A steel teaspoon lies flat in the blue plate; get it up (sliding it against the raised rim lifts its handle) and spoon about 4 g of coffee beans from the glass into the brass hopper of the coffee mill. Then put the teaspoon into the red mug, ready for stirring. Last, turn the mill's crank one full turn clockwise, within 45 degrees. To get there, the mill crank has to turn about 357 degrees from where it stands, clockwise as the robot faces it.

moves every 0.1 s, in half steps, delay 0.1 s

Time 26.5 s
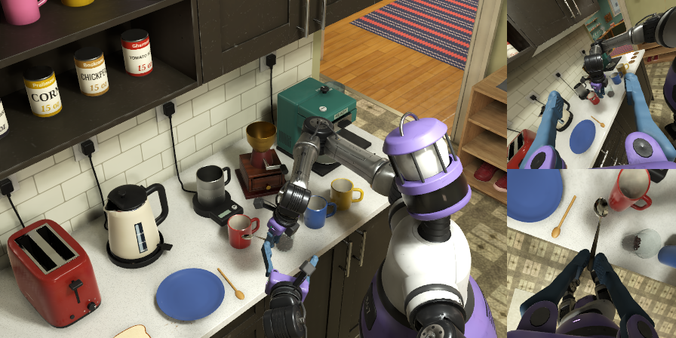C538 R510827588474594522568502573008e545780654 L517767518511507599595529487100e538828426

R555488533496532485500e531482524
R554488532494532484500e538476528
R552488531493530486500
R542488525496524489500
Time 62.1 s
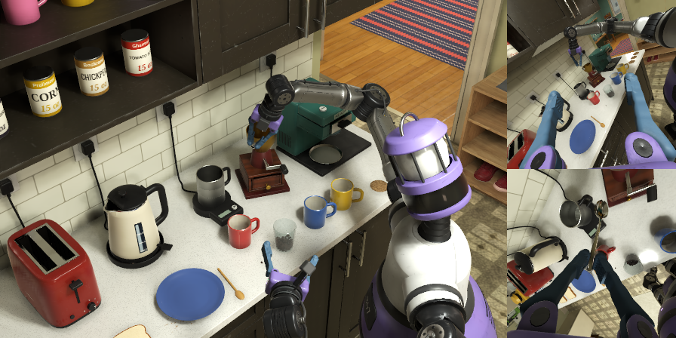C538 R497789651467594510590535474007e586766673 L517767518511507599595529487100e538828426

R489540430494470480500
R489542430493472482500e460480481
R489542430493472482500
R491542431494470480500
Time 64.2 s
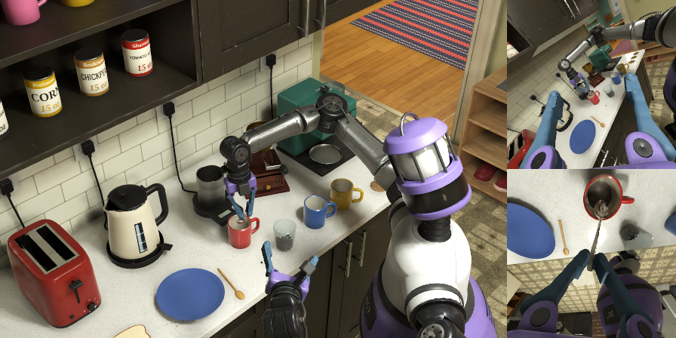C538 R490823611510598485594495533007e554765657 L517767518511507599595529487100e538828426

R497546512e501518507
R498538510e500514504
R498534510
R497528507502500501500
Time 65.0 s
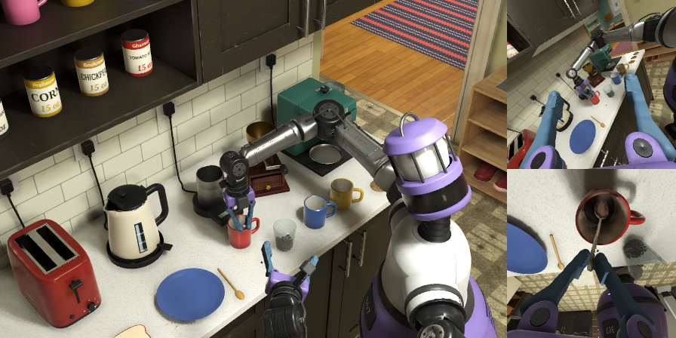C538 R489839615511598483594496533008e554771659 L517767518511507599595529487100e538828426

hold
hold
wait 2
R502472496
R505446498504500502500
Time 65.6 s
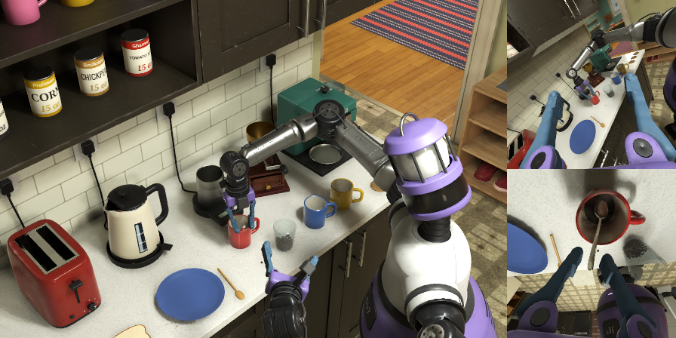C538 R489839615510598483594496533030e554771659 L517767518511507599595529487100e538828426

R518448519515500506500
R532464547525500509500
R537480564531502509500e546480525
R539490570533502510500e548486525
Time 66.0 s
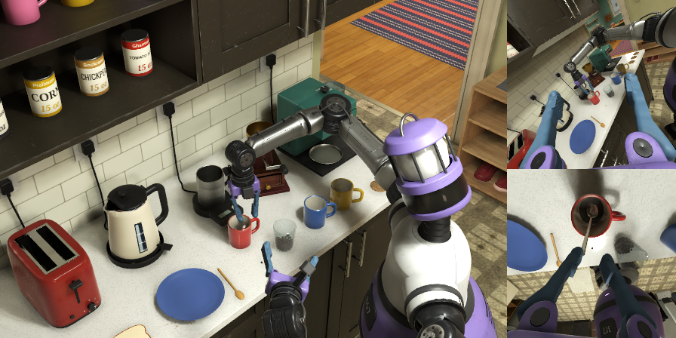C538 R493829619506600493595497532030e559767662 L517767518511507599595529487100e538828426

R539494570533502510500e546494525
R539496570533502510500e547508527
R538496569533500510500
R538494569535500511497
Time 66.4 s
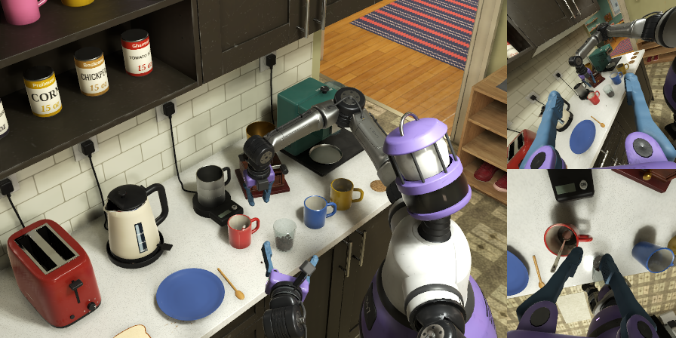C538 R501827635498598518595497530030e570766668 L518767518511507599595529487100e538828426

R539494570535502511500
R539494570532502512500
R538494569532502512500
R538494569535502511500
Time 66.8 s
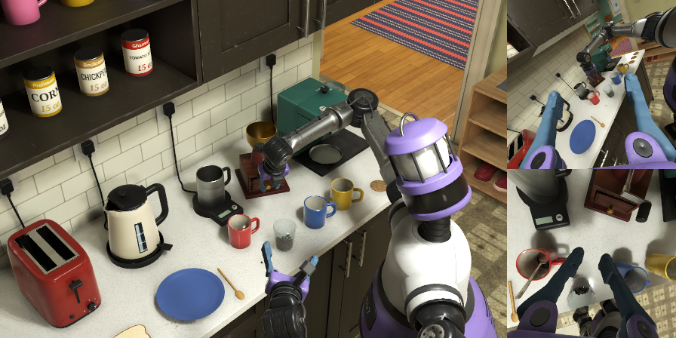C538 R510826650489590542596499528027e581771673 L517767518511507599595529487100e538828426

R538494569535502511500
R535494564531502509500
R529496550524502506500e537540510
R519498532515500505500e526532505
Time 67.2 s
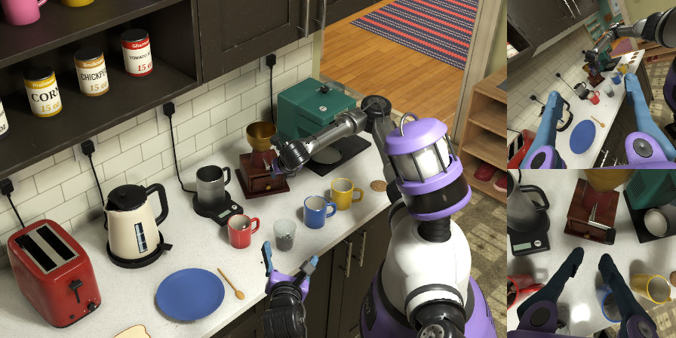C538 R518824665483576562596500527027e593780677 L518767518511507599595529487100e538828426

R509498515510500502500
hold
hold
hold
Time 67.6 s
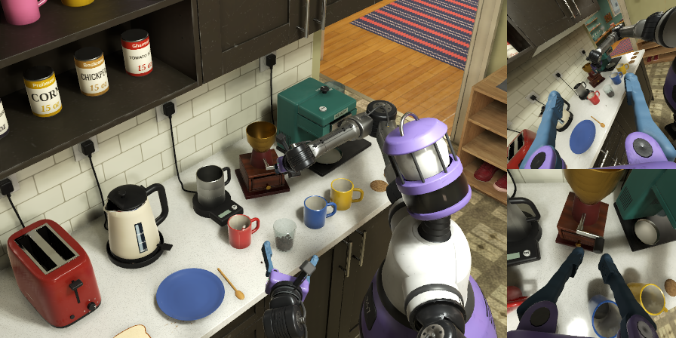C538 R521824669481570568596500527027e597784678 L518767518511507599595529487100e538828426

R495506517
R490510533
R486514546
R486516553500502500500
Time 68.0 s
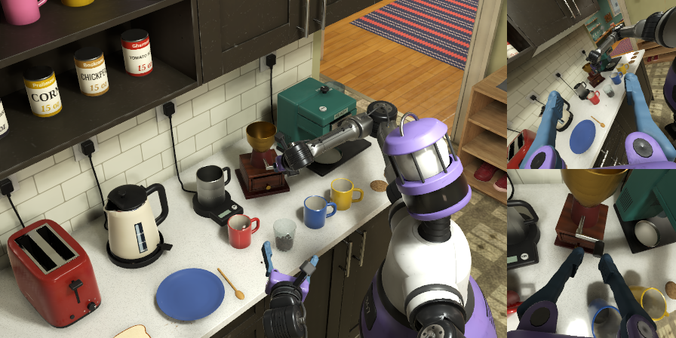C538 R520825673481571568596500527027e598785678 L518767518511507599595529487100e538828426

R489522539
R493526521
R497524507
R499522502
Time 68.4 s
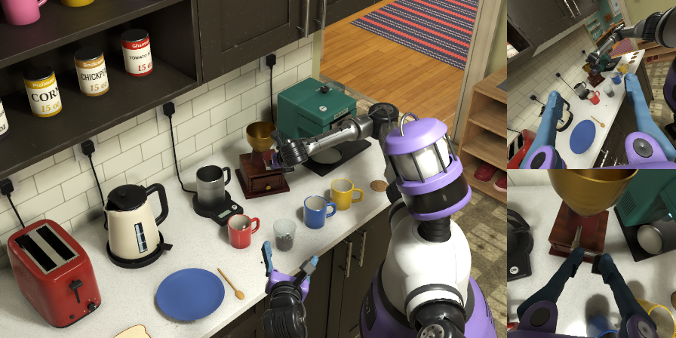C538 R517830681482571568597499526027e599786678 L517767518511507599595529487100e538828426

R498530499
R496540498
R490544498
R482546496
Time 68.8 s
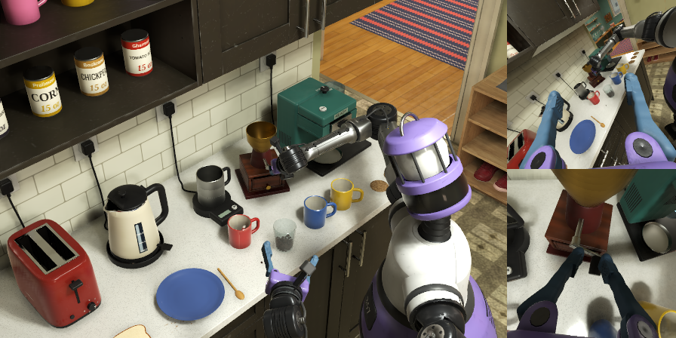C538 R517836681482570569597500526027e598786678 L518767518511507599595529487100e538828426

R472542494e462496497
R465534491e454500495
R459526489e451494492
R455522487e448484488
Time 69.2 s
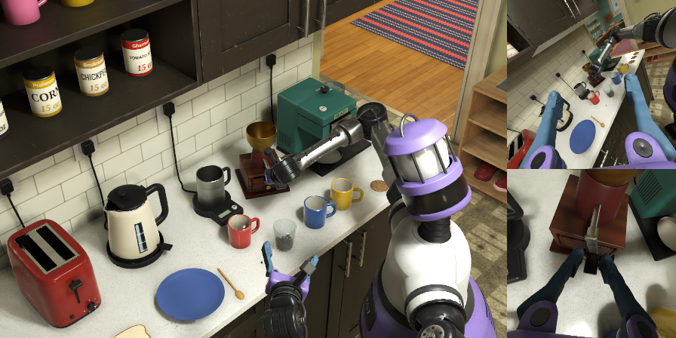C538 R511845680482570569597499525027e590786677 L517767518511507599595529487100e538828426

R457510488
R459494489499500502492
R467480490
R474470491
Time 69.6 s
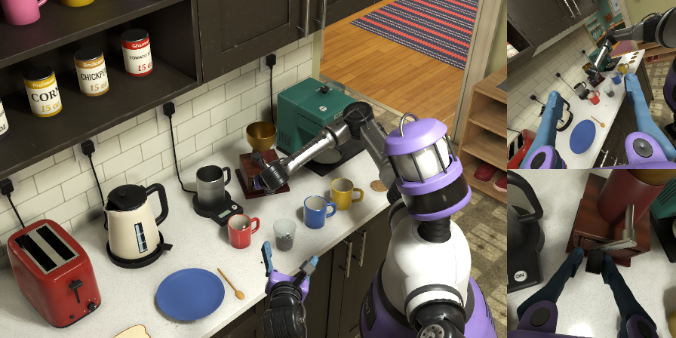C538 R502848678482571569597500525027e579783674 L517767518511507599595529487100e538828426

R479462493500498500500
R486456496
R498450499
R505448502
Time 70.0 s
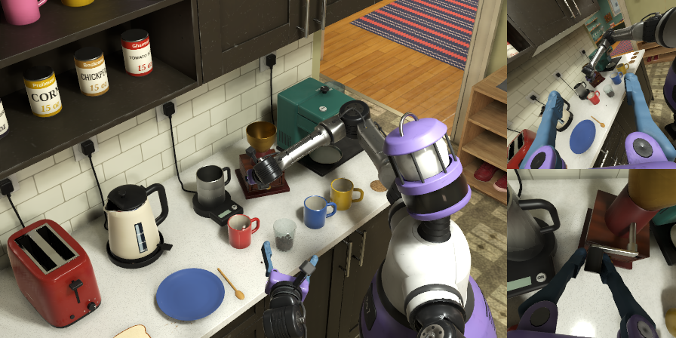C538 R497840676482571568597500526019e577781673 L517767518511507599595529487100e538828426

R512450503
R517450505
R522452505
R528454506503500499507
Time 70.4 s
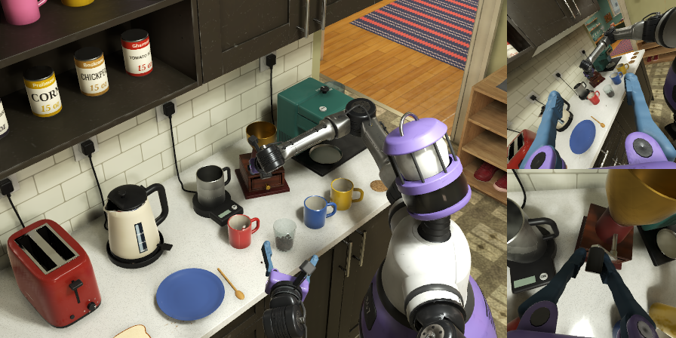C538 R500830677482571568597500526019e581780675 L517767518511507599595529487100e538828426

R534462508504500495500
R542470510505500489500
R547484512506500481500
R547492512509500475500
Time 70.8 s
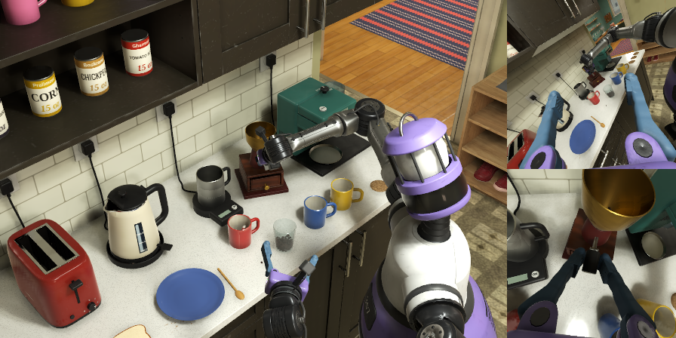C538 R508823679485571569596496526022e588781677 L517767518511507599595529487100e538828426

R547496512509502474500
R545500513508502473500
R539510511507500475500
R534522508505500478500
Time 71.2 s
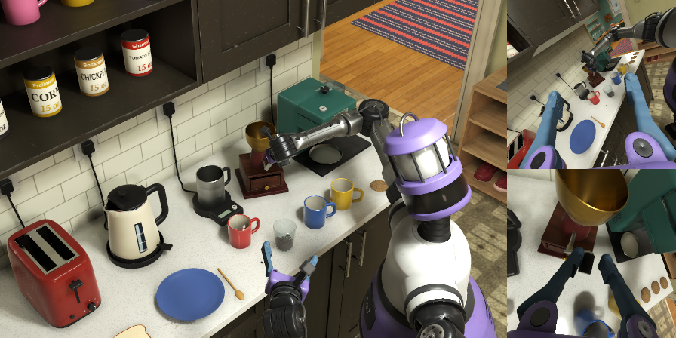C538 R518822682498569573594476525026e591782677 L517767518511507599595529487100e538828426

R527530508505502485500
R521532507503502488500
R512522503
hold
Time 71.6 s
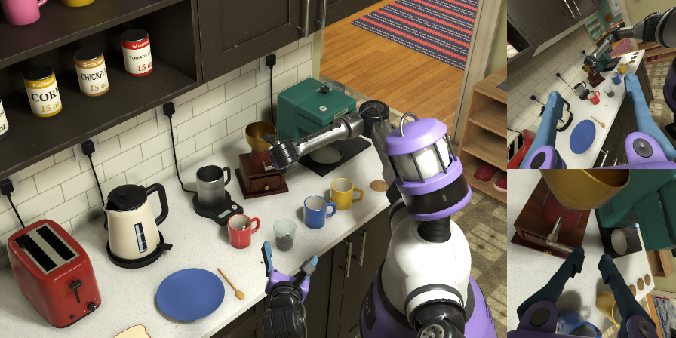C538 R524827684507566575590463524026e591784677 L517767518511507599595529487100e538828426

hold
hold
R495478487e492488499
R491456470499500502506e485476495
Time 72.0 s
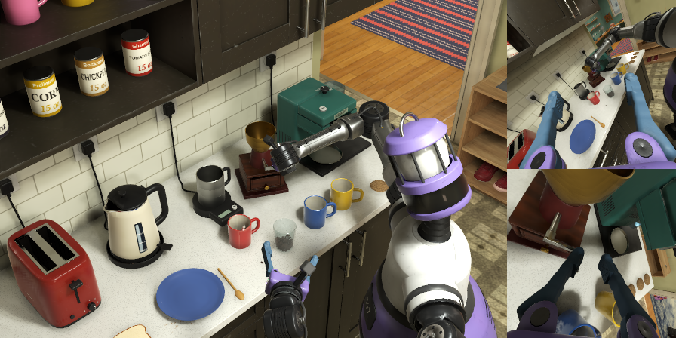C538 R524829684507566575590463524026e592784677 L517767518511507599595529487100e538828426

R491450446495500507500e481466494
R495452428490502513528e482458492
R499454419484504517500e484456491
R502460416481504518540e487460490
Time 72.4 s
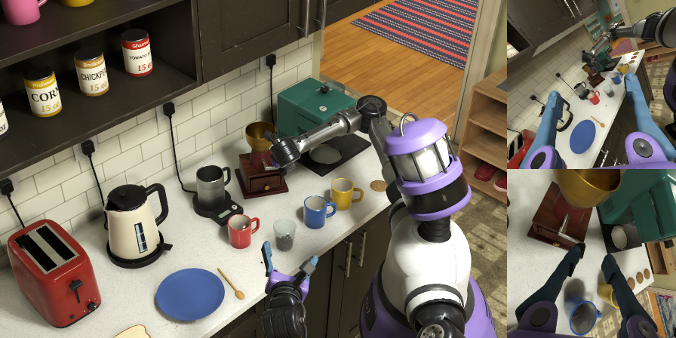C538 R523818673504569572592469525047e588777676 L517766518511507599595529487100e538828426

R505468419479504517532e491470492
R507474429478504515531
R505482448484502511500
R503488469490502509500
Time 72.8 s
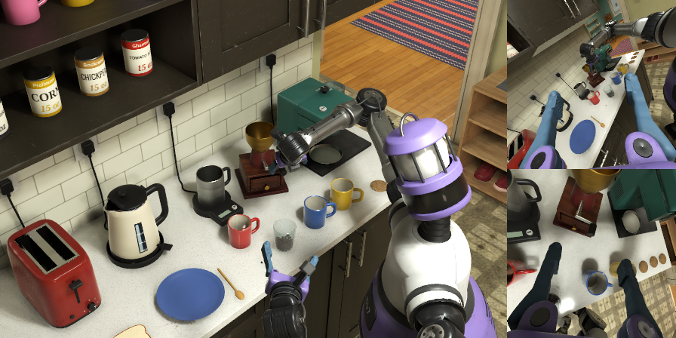C538 R524811655496579562595485526100e586770674 L517767518511507599595529487100e538828426

R500494485494502504500
hold
hold
hold
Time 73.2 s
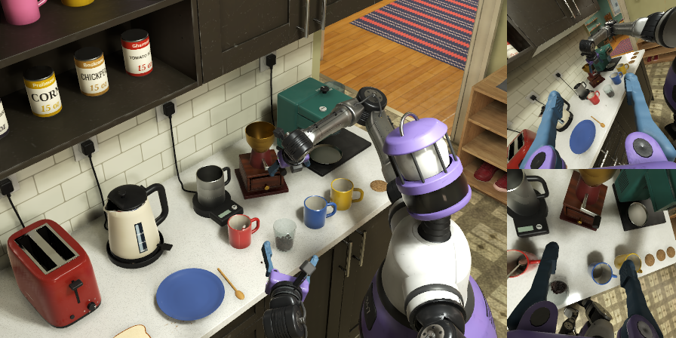C538 R524809651493581558596490525100e585769674 L517767518511507599595529487100e538828426

hold
hold
hold
hold
